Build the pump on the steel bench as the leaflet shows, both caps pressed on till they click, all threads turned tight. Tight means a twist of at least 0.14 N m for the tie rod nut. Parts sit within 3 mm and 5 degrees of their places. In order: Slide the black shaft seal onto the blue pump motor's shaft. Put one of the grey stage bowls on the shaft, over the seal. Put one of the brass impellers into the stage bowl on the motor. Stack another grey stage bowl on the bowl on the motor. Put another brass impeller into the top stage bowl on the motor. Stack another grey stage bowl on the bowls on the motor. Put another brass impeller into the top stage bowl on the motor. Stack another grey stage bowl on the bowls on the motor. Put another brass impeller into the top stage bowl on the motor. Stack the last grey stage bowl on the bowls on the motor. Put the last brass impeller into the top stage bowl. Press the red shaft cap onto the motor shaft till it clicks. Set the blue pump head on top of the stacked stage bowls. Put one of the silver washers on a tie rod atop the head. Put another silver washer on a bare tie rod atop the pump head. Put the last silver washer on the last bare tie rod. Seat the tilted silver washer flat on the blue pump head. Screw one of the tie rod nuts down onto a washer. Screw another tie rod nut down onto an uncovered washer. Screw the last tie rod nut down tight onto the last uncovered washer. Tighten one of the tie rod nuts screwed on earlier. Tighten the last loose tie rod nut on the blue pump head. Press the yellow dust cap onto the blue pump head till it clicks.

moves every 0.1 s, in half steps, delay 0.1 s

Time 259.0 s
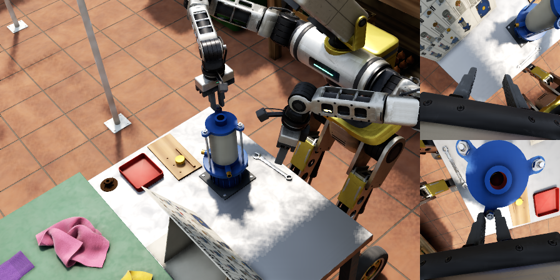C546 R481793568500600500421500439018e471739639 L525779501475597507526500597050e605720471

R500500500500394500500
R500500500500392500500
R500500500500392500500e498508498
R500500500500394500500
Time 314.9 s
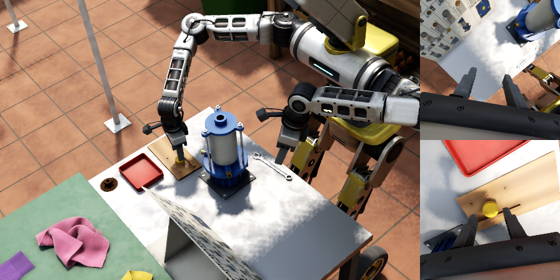C546 R443848571500600500460500592048e466764633 L525779501475597507526500597050e605720471

R502532502
R502528502
R502520500
R500514500
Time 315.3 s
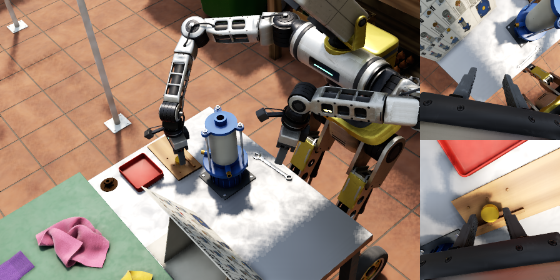C546 R443854572500600500460500592048e466767632 L525779501475597507526500597050e605720471

R500508500
hold
hold
R500500500500502500492
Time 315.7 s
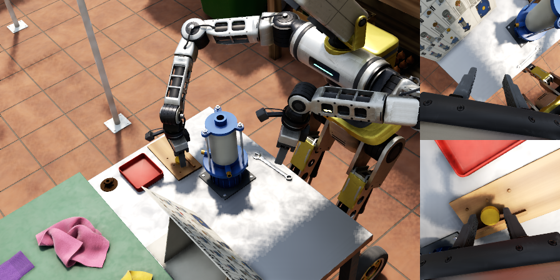C546 R443856572500600500460500592048e466768631 L525779501475597507526500597050e605720471

hold
R500500500500500500492
hold
R500500500500500500492
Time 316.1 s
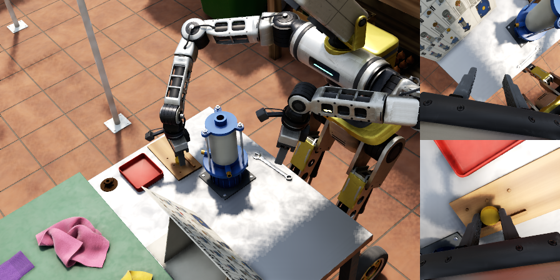C546 R443856572500600500460500592033e466768631 L525779501475597507526500597050e605720471

hold
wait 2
R500498500500500500492
R500484500
R498464500
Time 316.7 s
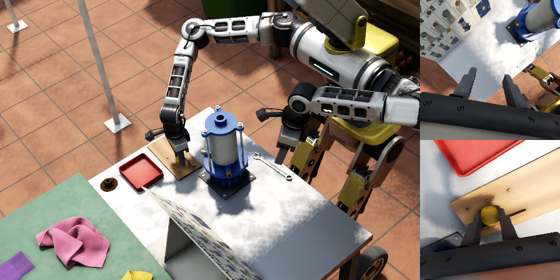C546 R443856572500600500461500592031e466768631 L525779501475597507526500597050e605720471

R498438502
R498416504500498500500
R496400508500496500500e506456526
R491396512500494500500e507454522
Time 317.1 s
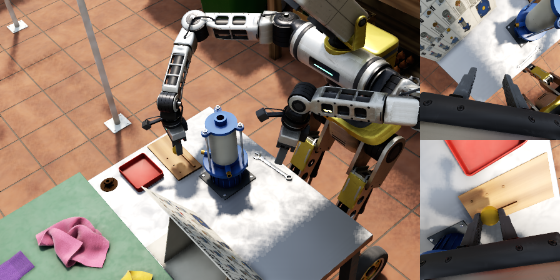C546 R443840572500600500460500592030e467763635 L525779501475597507526500597050e605720471

R489396513500494500500
R493396514500492498500
R499394512502492498500
R510394507502492500500
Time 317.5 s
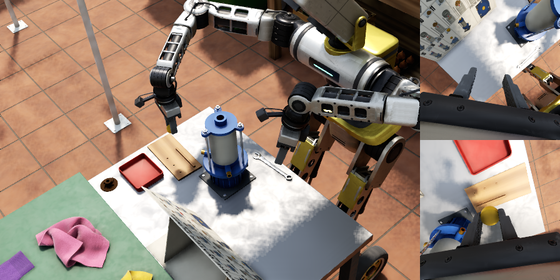C546 R441817575500600499455500589030e469754641 L525779501475597507526500597050e605720471

R526398500500490500500
R539404492500490500500
R549410485502490500500
R561416478502490498500e505460486
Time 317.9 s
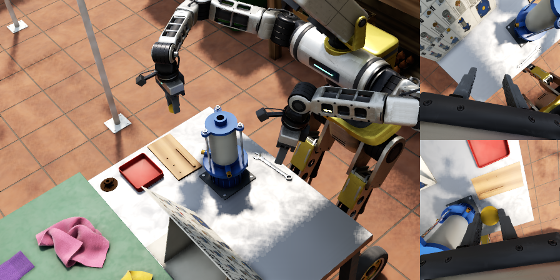C546 R447795575499600499449500586030e470747643 L525779501475597507526500597050e605720471

R572430468500490498500
R581446459500492500500
R585466451500492500500
R585482445500492498500
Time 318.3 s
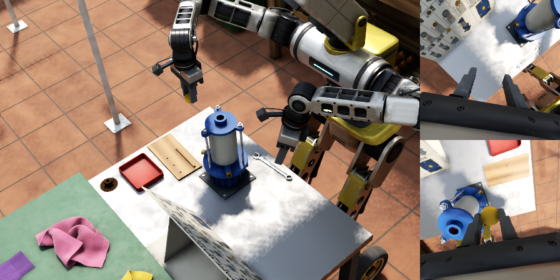C546 R464781567499600500443500582030e471740639 L525779501475597507526500597050e605720471

R582496443500492498500
R575506446500494500500e501476446
R556508461498496500500
R536504474498498498500
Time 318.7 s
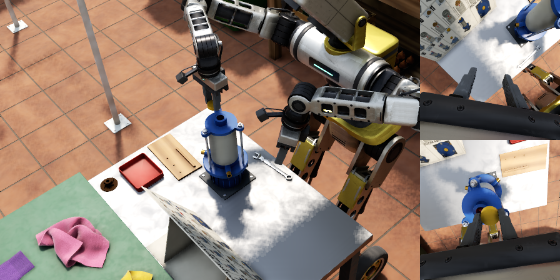C546 R481781555499600500439499579030e471734627 L525780501475597507526500597050e605720471

R517502487
hold
hold
hold
R500514502
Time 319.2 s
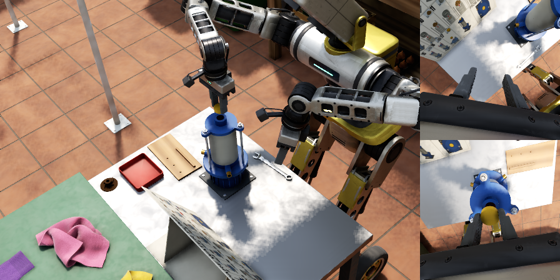C546 R484781553500600500438500579030e471733623 L525779501475597507526500597050e605720471

R502530502
R502532502
R500528500
R500524500
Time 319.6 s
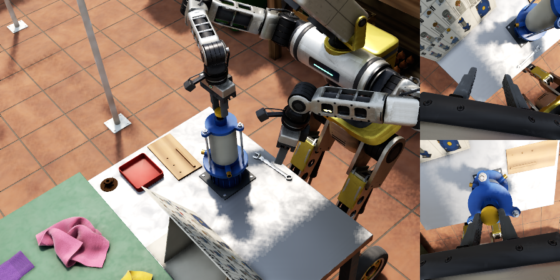C546 R484786553500600500438500579030e470735624 L525779501475597507526500597050e605720471

R500520500
R502520500
R502520500
hold
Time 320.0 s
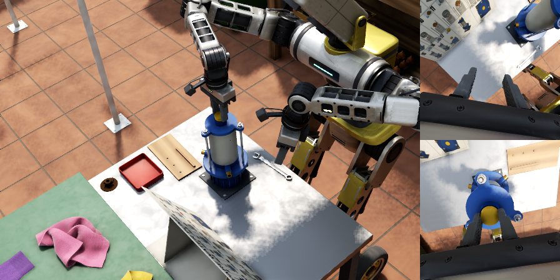C546 R484789553500600499438500579030e469737624 L525779501475597507526500597050e605720471

hold
hold
hold
R504512500
R504506500
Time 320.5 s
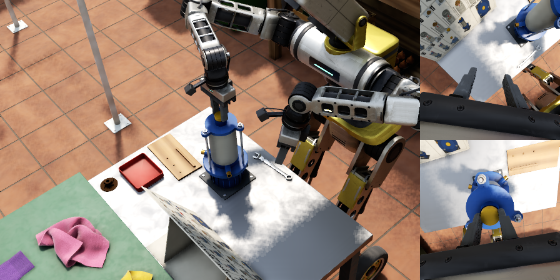C546 R484789553499600499438500579030e469737624 L525780501475597507526500597050e605720471

R504500500
R504494500
hold
hold
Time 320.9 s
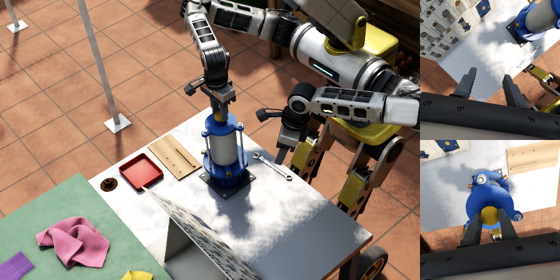C546 R484789553500600500438500579030e469737624 L525780501475597507526500597050e605720471

R504496500500498500515
R504498500
R502500500
R500498500
R500484500
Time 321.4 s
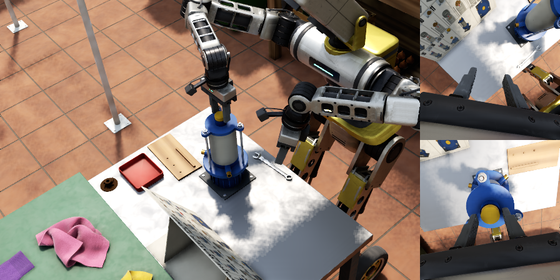C546 R484789553500600500438500578045e469737624 L525779501475597507526500597050e605720471

R500466500500500500534
R500446506
R499434518e513472515
R502434540
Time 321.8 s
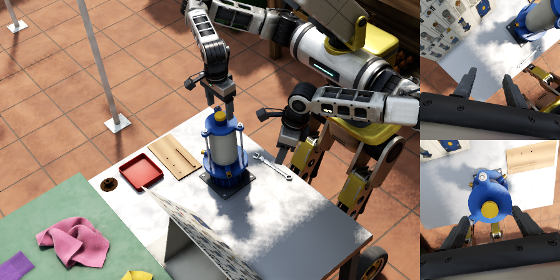C546 R484782553500600500438500578079e470734624 L525779501475597507526500597050e605720471

R502444564
R501462586
R500478600
R500494602
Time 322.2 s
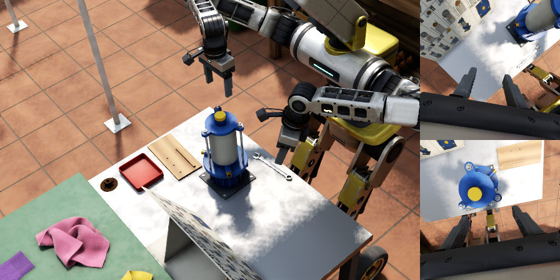C546 R485771564500600499438500578079e473732636 L525779501475597507526500597050e605720471

R500504594
R502508570
R501508544
R501506522
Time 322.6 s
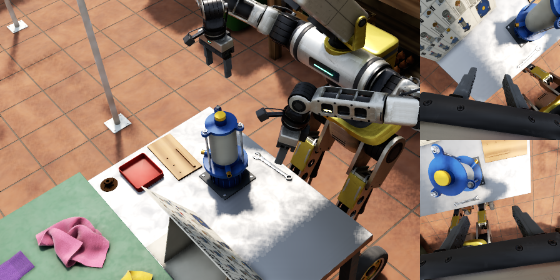C546 R485770586500600499438501578079e477740653 L525779501475597507526500597050e605720471

hold
hold
hold
hold
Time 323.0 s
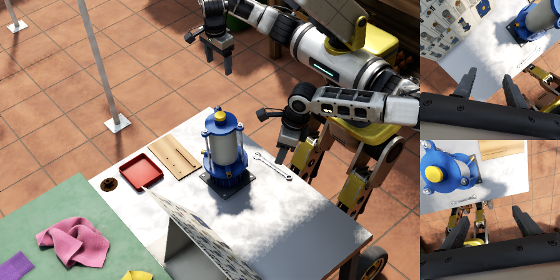C546 R485771589500600500438500578079e478741656 L525779501475597507526500597050e605720471

hold
hold
hold
hold
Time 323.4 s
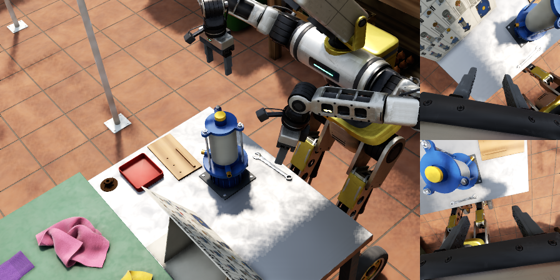C546 R485771589500600500438500578079e478741656 L525779501475597507526500597050e605720471

hold
hold
hold
hold
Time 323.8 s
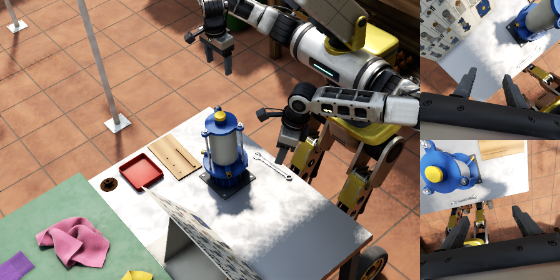C546 R485771589500600500438500578079e478741656 L525779501475597507526500597050e605720471

done
